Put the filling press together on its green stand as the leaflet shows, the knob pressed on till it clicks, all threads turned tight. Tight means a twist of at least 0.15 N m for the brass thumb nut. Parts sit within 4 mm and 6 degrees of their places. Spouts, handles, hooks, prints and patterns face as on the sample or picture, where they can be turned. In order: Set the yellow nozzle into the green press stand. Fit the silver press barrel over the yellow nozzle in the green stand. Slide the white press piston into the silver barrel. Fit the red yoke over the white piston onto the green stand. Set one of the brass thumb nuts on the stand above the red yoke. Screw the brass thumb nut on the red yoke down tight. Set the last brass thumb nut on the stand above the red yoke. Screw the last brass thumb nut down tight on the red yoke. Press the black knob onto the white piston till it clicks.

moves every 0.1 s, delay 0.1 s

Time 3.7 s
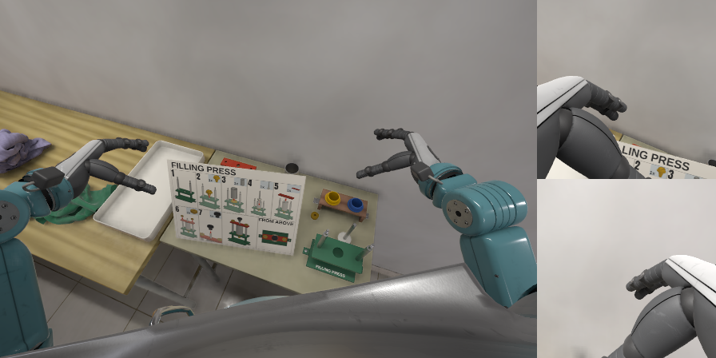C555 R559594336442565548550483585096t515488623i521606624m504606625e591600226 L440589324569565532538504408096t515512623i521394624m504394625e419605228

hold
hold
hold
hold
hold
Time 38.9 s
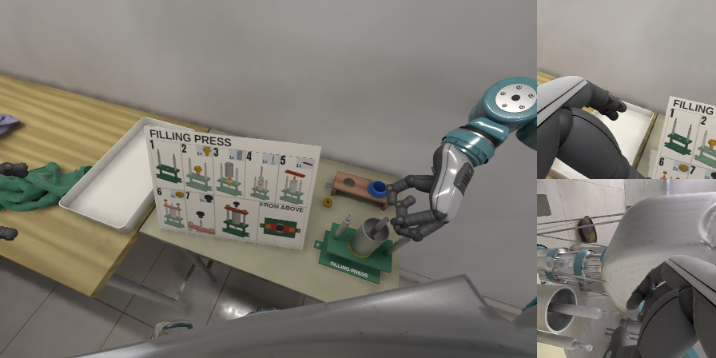C555 R553589298435575508483495402014t517527606i517568608m506543574e631546267 L404573296569565532538505408096t515512623i521394624m504394625e394588202

Ri500499500
hold
B500500498
R500500500 B500502492
B500505484
B501507475
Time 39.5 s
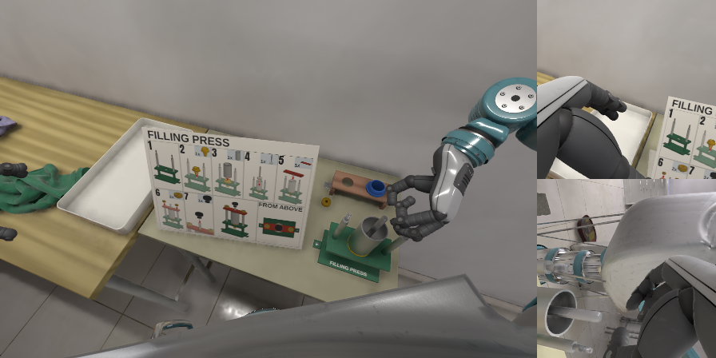C555 R553590298434575507483495402013t517527606i517567608m506543574e631546268 L404573296569565532538505408096t515512623i521394624m504394625e394588201

B501509467
B501512460
B502514452
B503515445
B503517439
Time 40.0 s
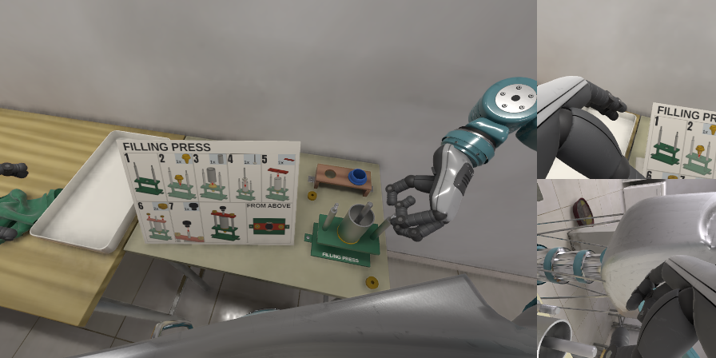C555 R553589298434575508483495402013t517527606i517567608m506543574e631546270 L404573296569565532538505408096t515512623i521394624m504394625e395588200

B503519434
L500500500 B503520429
B503521425
B504521422
B504522420
